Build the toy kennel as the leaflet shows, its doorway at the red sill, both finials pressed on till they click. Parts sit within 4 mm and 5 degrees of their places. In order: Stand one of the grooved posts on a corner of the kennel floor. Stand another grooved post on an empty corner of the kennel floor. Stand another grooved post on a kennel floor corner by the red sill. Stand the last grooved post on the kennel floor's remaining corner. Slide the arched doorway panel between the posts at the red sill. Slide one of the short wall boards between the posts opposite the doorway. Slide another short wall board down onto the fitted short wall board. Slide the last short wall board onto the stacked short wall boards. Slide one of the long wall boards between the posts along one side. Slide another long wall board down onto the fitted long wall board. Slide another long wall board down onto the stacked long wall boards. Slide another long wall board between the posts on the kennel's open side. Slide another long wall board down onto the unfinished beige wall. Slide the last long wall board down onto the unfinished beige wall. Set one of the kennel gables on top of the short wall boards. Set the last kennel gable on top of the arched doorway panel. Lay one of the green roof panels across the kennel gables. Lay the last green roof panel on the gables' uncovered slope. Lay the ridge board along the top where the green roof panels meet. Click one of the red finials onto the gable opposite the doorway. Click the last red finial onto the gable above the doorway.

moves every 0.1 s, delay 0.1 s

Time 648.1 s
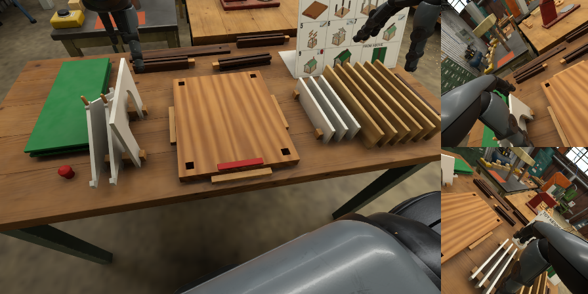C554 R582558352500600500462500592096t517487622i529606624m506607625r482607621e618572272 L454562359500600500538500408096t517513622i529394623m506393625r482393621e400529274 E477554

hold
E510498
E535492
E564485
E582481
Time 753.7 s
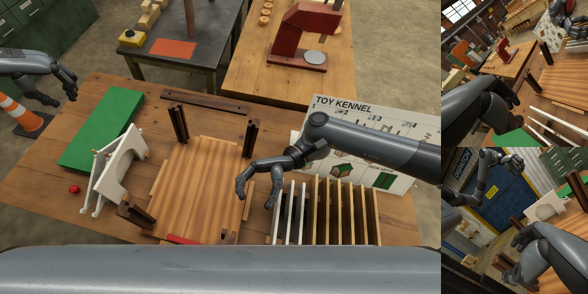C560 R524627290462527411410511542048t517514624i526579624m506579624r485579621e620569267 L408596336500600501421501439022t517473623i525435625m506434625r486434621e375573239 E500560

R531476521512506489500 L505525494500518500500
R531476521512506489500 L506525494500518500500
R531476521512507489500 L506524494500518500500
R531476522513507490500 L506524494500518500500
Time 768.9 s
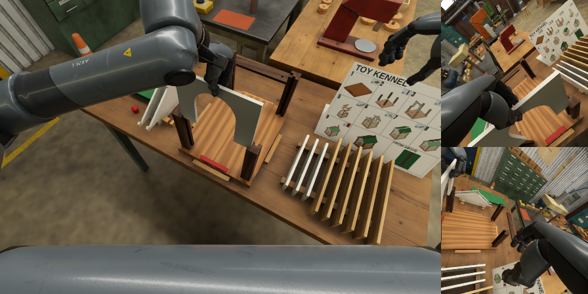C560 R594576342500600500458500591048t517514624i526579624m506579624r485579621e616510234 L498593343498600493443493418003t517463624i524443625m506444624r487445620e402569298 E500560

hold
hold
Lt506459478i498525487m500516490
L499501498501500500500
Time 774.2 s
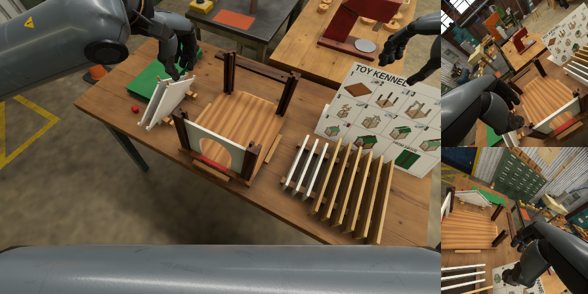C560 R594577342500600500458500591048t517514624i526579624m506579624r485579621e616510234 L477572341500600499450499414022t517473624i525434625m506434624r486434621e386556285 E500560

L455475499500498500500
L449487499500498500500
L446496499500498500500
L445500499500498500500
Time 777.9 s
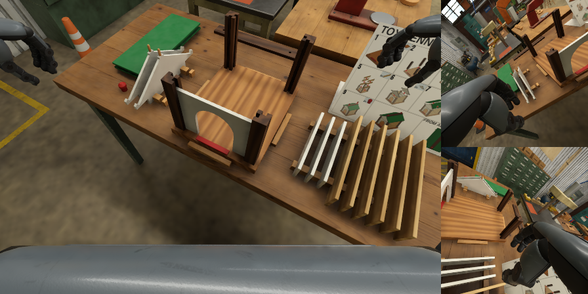C560 R594577342500600500458500591048t517514624i526579624m506579624r485579621e616510234 L404578341500600500458500409022t517473624i525434625m506434624r486434621e373567240 E500560

Re500504500
hold
hold
R499502500500499500500t500502500
R495511499500496500500t500507500i499494500m500495500r501494500
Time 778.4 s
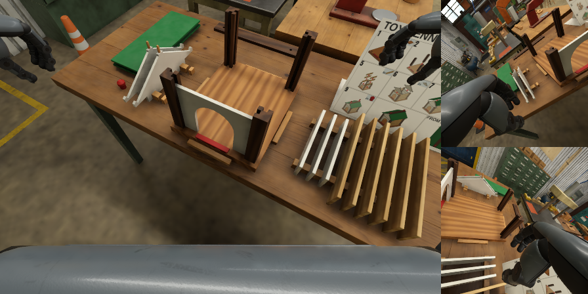C560 R594576342500600500457500590048t517514624i526579624m506579624r485579621e616510234 L404577341500600500458500409022t517473624i525434625m506434624r486434621e373567240 E500560

R490521499500493500500t500513500i499489500m500489500r501488500
R485533498500489500500t500512500i499489500m500489500r501488500
R481540498500485500500t500503499i500499500m500499500r500496500
R479544498500483500500t502516495i499491498m500496499r500496500
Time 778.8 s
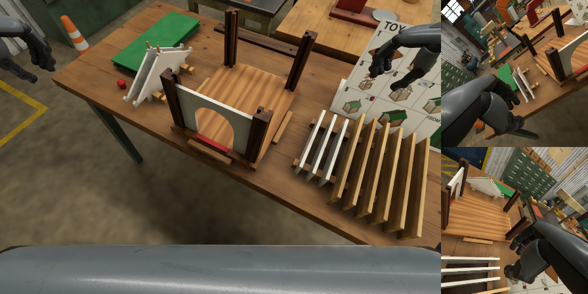C560 R589587341500600500446500584026t517526624i525569624m506568624r486567621e619515239 L405577341500600500458500409022t517473624i525434625m506434624r486434621e373567240 E500560

R478546498500483500500t500503500i500496500m500496500
R478546498501484500500t501510498i499493499m500496500
R479545497501484500500t499493502i500502501m500500501
R480544497500484500500t500502500i500498500m500499500 L500500499
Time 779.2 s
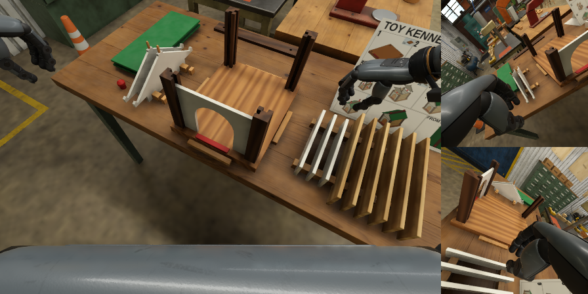C560 R580607340501600500427500568013t518535622i525563624m506566624r486565621e624527248 L404577341500600500458500409022t517473624i525434625m506434624r486434621e373567240 E500560

R481542498500485500500t501515495i499491497m500494498
R485540499500489500500t500501500i500499500m500499500
R490536499500493500500t499492502i500504501
R495530499500496500500
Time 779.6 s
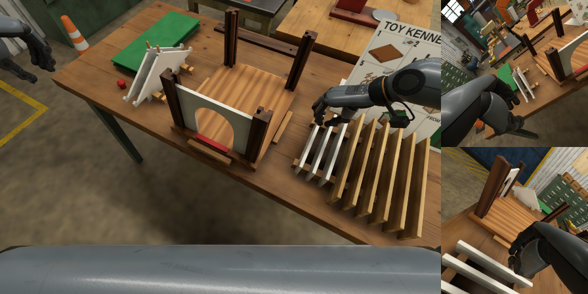C560 R572625339501600500415501553007t517539621i525560623m506563624r486565621e626542255 L405577340500600500458500409022t517473624i525434625m506434624r486434621e373567240 E500560

R498522500501498500500
R499512500
R500504499
hold
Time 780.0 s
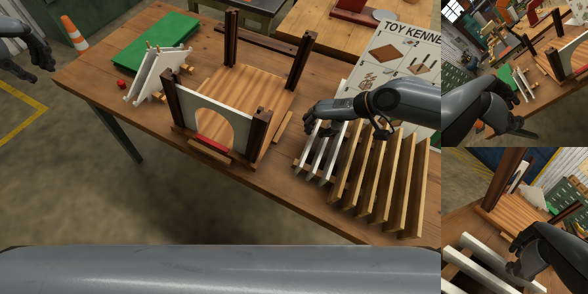C560 R571633339501600500413500550019t516529623i525564624m506565624r486565621e626546256 L405577340500600500458500409022t517473624i525434625m506434624r486434621e373567240 E500560

R500500500
R500501500
R501507501
R501514501
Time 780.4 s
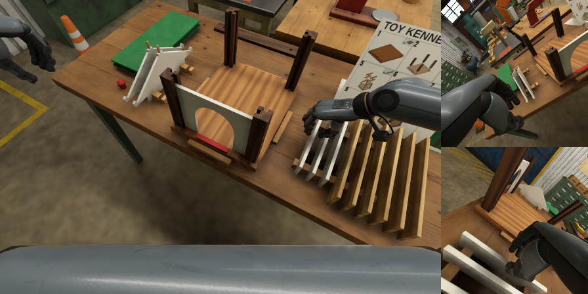C560 R572634339501600501413500550019t516529623i525565624m506565624r486565621e626547257 L405577340500600500458500409022t517473624i525434625m506434624r486434621e373567240 E500560

R500517500
R500515500
R500512500
R500509500
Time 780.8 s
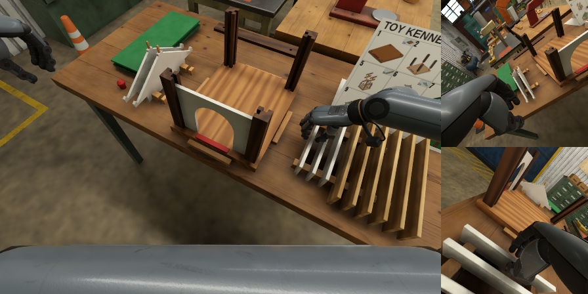C560 R572641339501600500413500550019t516529623i525565624m506565624r486565621e626551258 L405577340500600500458500409022t517473624i525434625m506434624r486434621e373567240 E500560

R500506500
hold
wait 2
Rt500505500i500496500m500496500r500495500
hold
